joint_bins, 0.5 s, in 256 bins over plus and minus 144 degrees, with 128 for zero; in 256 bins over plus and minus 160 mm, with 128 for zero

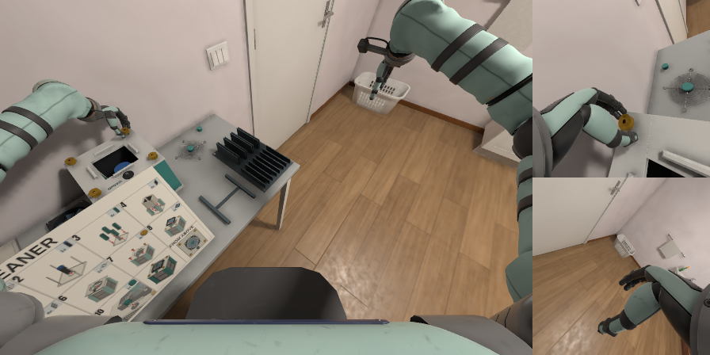R joints 79 59 -55 78 90 -108 99, 619 -321 326, -3 0 -100, 84 -54 -3, 69, tips 12 -2 104, 18 80 105, 3 80 105. L joints 51 70 -43 68 86 -63 37, 596 490 192, -1 0 -100, -99 -17 1, 34, tips 12 -16 105, 18 -63 105, 3 -63 105. Torso joints 307. Base. Head 0 52. Camera 100 2 621, 57 0 -82, 0 -100 0

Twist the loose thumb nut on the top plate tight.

128 128 128 128 128 128 128 217 128 128 128 128 128 128 128 128 128 138 119 120 123 120 95 193 107 128 128 128 128 128 128 128 128 128 129 128 128 128 128 128
